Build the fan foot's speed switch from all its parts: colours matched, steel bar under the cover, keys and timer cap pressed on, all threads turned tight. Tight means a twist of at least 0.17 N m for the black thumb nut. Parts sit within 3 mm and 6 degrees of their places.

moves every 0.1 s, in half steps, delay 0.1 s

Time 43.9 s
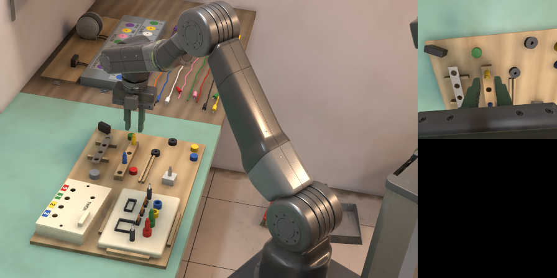C534 R472759637500600500598500482025e514650571

hold
hold
R501498497
R502498495
hold
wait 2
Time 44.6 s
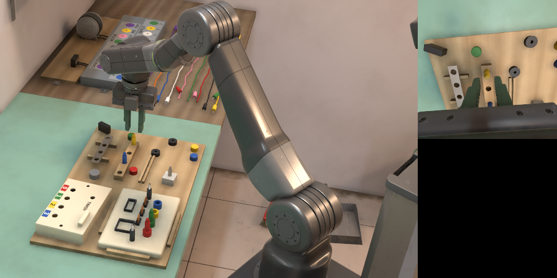C534 R472759636500600500598500482025e514649570

R500522500
R500544500
R500550500
R502540499
R501524497
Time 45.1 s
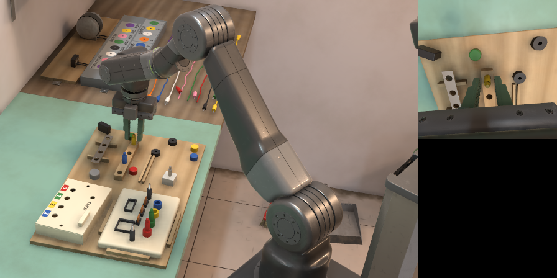C534 R472767636500600500598500482025e512653573

hold
hold
R502498499
hold
hold
R502498499500500500476
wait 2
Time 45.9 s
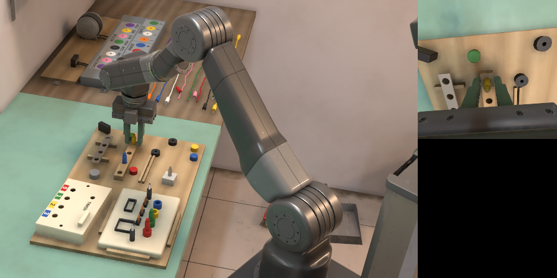C534 R472769636500600500598500482025e511655574

hold
hold
hold
R499486498
R499464498
R501440497
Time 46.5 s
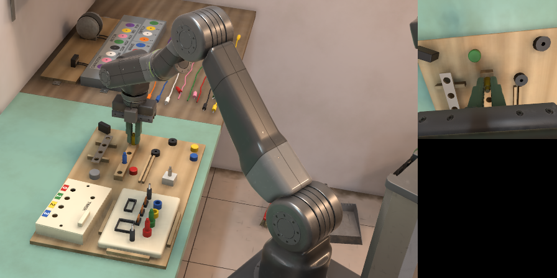C534 R471766636500600500598500482011e512653573

R503426496
R506430478
R514446447
R520464418
R524478400
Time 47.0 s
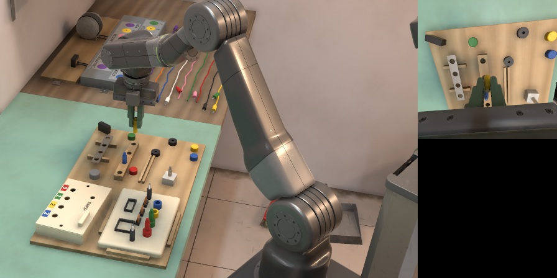C534 R474751629500600500598500482011e517644566

R526486391
R526490391
R526492391
R526492391
R526490391
